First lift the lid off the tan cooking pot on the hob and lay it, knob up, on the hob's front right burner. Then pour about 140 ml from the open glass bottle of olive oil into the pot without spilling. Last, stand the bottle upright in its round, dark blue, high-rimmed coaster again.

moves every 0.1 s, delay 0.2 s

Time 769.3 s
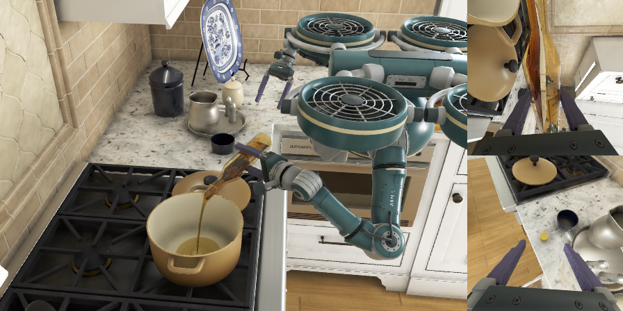C534 R532700623462577448419500559080e605675651 L505680514436515575481402503051e588699450

L499499499501500499500
L499499499
L500498500
L500498500501499500500
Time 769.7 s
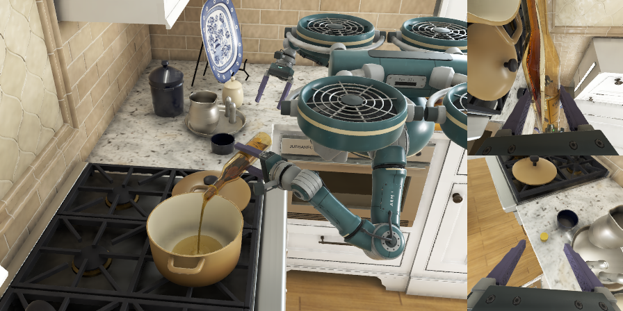C534 R532700623462577448419500559080e605675651 L505679514436515575480402501051e588698450

hold
L500498500501500499500
hold
L499498499501500500500
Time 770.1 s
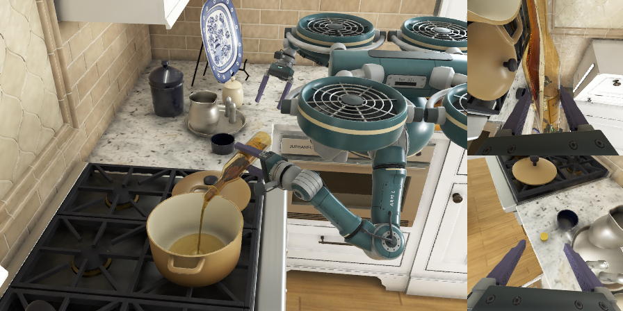C534 R532700623462577448419500559080e605675651 L505679514435514575479402500051e588699451

L499499499501500500500
L500499500
hold
L500499500500500500500
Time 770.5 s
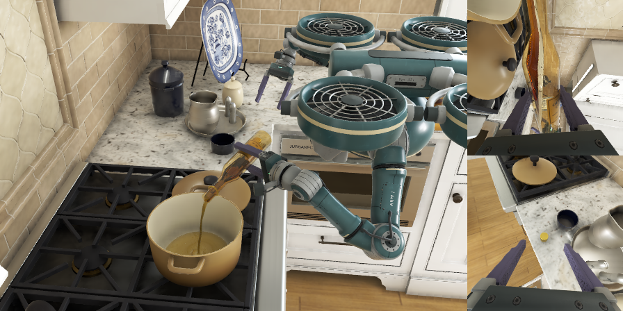C534 R532700623462577448419500559080e605675651 L505679514436513575478402499051e588699451

hold
hold
hold
hold
